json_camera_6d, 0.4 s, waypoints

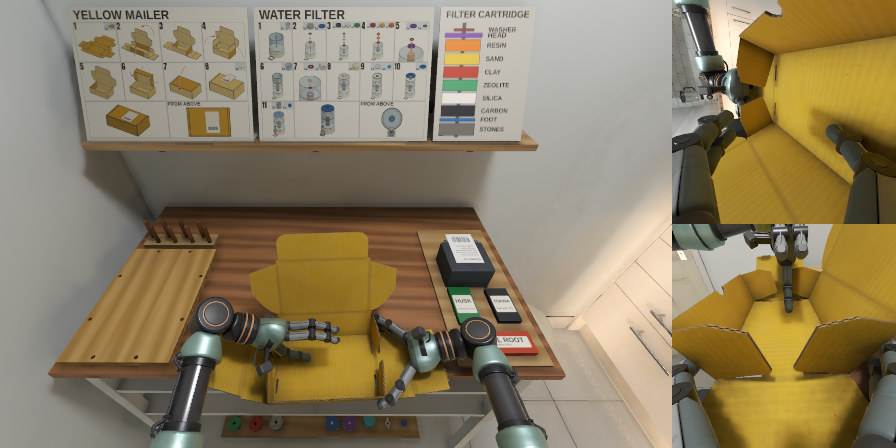R 82 306 679, -95 26 19, -3 -67 74, 126, tips 0 -94 132, 12 98 132, -12 95 134. L -42 272 661, 84 38 39, -54 65 54, 102, tips 0 56 146, 12 -63 147, -12 -63 147. Base. Head 0 41. Camera 1563, 0 -75 -66
{"right": {"position": [0.082, 0.306, 0.679], "rotation": [-0.317, -0.698, -0.642, -0.033, -0.668, 0.743], "gripper": 0.126, "thumb": [0.000, -0.094, 0.132], "index": [0.012, 0.098, 0.132], "middle": [-0.012, 0.095, 0.134]}, "left": {"position": [-0.042, 0.272, 0.661], "rotation": [0.045, 0.661, -0.749, -0.543, 0.646, 0.537], "gripper": 0.102, "thumb": [0.000, 0.056, 0.146], "index": [0.012, -0.063, 0.147], "middle": [-0.012, -0.063, 0.147]}, "base": [0.000, 0.000, 0.000], "head": [0.000, 0.720]}

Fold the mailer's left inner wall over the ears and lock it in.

{"right": {"position": [0.084, 0.303, 0.673], "rotation": [-0.277, -0.715, -0.642, -0.040, -0.659, 0.751], "gripper": 0.126, "thumb": [0.000, -0.079, 0.141], "index": [0.012, 0.083, 0.140], "middle": [-0.012, 0.080, 0.142]}, "left": {"position": [-0.045, 0.280, 0.667], "rotation": [0.045, 0.657, -0.752, -0.544, 0.648, 0.533], "gripper": 0.126, "thumb": [0.000, 0.093, 0.133], "index": [0.012, -0.063, 0.147], "middle": [-0.012, -0.063, 0.147]}, "base": [0.000, 0.000, 0.001], "head": [0.000, 0.721]}
